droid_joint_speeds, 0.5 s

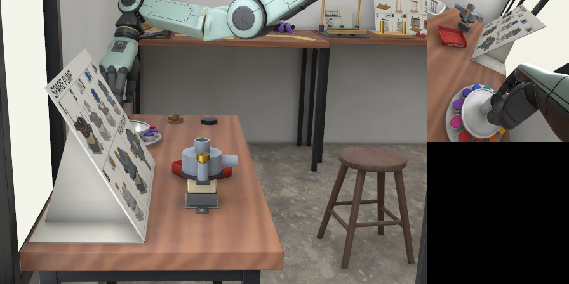R joints 23 49 48 37 -103 -96, 705 -138 98, 0 0 -100, 17 98 0, 21, tips 20 28 148, 20 83 150, 8 54 75, -13 51 67. Torso joints 647. Base. Camera 331 1424 466, 9 -96 -28, -100 -10 2

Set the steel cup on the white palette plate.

[0.00, 0.00, -0.04, -0.01, 0.03, -0.03, 0.95, 0.000, 0.000, 0.000, 0.000, 0.000, 0.000, 0.000, 0.000, 0.000, 0.000, 0.000, 0.000, 0.000, 0.000, 0.000, 0.000]
